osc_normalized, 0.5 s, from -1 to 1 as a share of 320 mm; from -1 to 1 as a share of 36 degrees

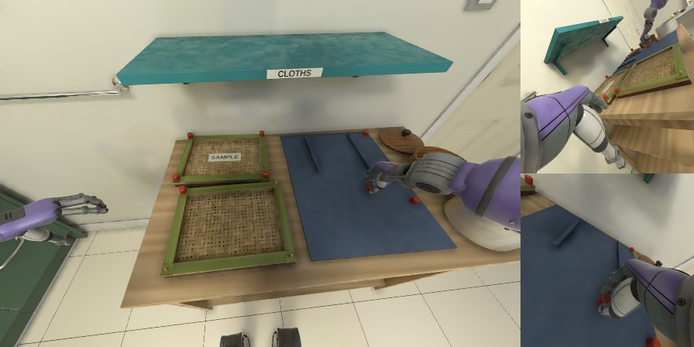R 460 -406 42, 0 0 -100, 97 -26 0, 14, tips 15 33 125, 24 62 126, 7 62 125, -10 40 61. L 378 428 88, 23 -26 -94, -62 71 -34, 92, tips 15 7 125, 21 -100 126, 4 -100 125, -12 -101 122. Base. Head -5 50. Camera 153 -7 515, 64 -6 -77, -9 -100 0

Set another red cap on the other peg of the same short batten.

[-0.001, 0.000, 0.050, 0.000, 0.000, 0.000, 0.99, 0.000, 0.000, 0.000, 0.000, 0.000, 0.000, 0.000, 0.000, 0.000, 0.000, 0.002, -0.010, 0.000, 0.000, 0.000, 0.000, 0.000, 0.000, -0.92, 0.000, 0.000, 0.000, 0.000, 0.000, 0.000, 0.000, 0.000, 0.000, 0.000, 0.000, 0.000, 0.000, 0.000, 0.000, 0.000, 0.000]
